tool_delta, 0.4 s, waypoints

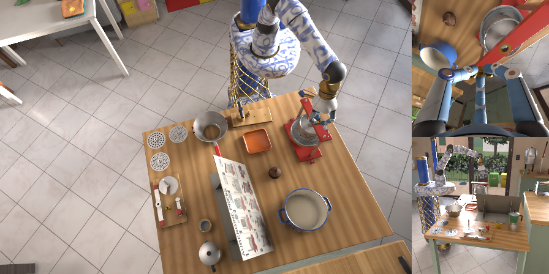R 366 953 498, 5 98 -20, 91 4 42, 13, tips 0 -13 145, 13 6 145, -13 7 145. Base. Camera 1264, -10 90 42, 99 11 0

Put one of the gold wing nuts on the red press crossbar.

R453515522495521486487t500512494i481492489m517490489 B500500500
